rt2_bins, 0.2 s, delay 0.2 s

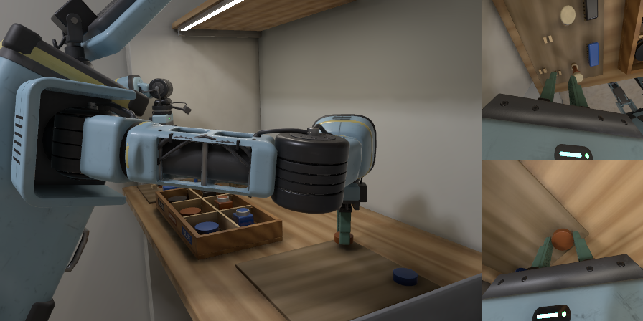R 547 -370 37, 0 0 -100, 72 69 0, 40. L 491 353 154, 0 0 -100, -64 -77 0, 24. Base. Camera -85 -843 358, 59 78 -19, 79 -61 -4

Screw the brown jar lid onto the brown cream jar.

0 124 151 135 127 129 155 173 128 128 128 128 128 128 199 128 128 128
